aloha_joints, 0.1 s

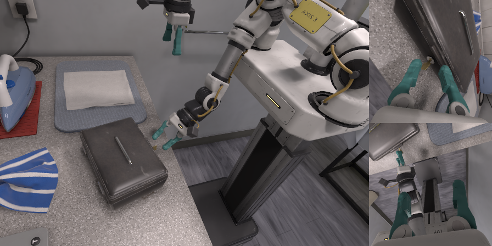R joints 4 4 11 125 -1 51 8, 377 -143 325, 0 0 -100, 0 -100 0, 72. L joints -77 71 -29 114 60 -24 69, 418 -10 72, 73 15 -66, 61 -56 55, 30. Torso joints 883. Camera 604 410 584, -38 -63 -67, -92 36 18
[-1.346, 1.246, -0.503, 1.991, 1.053, -0.413, 1.198, 0.42, 0.072, 0.071, 0.194, 2.185, -0.018, 0.889, 0.132, 1.00, 0.883]

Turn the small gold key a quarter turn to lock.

[-1.368, 1.262, -0.507, 1.974, 1.098, -0.388, 0.918, 0.39, 0.072, 0.069, 0.194, 2.185, -0.017, 0.890, 0.132, 1.00, 0.883]
